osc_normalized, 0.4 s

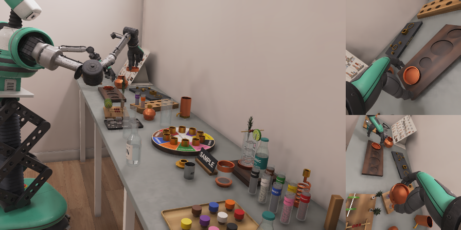R 564 -296 258, 0 0 -100, 82 58 0, 65, tips 15 6 124, 24 85 125, 6 86 125, -10 43 56, -22 42 51. L 678 151 87, -1 -2 -100, -80 60 -1, 80, tips 15 0 125, 23 -95 126, 6 -94 125, -10 -41 66, -22 -39 60. Base. Camera -559 -1745 568, 68 67 -30, 72 -69 7

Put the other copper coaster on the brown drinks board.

[0.166, 0.480, -0.238, 0.000, -0.002, 0.008, -0.04, 0.000, 0.000, 0.000, 0.000, 0.000, 0.000, 0.000, 0.000, 0.000, 0.000, 0.000, 0.000, 0.000, 0.000, 0.000, -0.280, 0.392, 0.285, 0.001, 0.005, 0.016, -0.46, 0.002, -0.029, 0.000, 0.002, 0.023, 0.003, 0.000, 0.020, 0.000, 0.000, 0.000, 0.000, 0.000, 0.000, 0.000, 0.000, 0.000, 0.000]
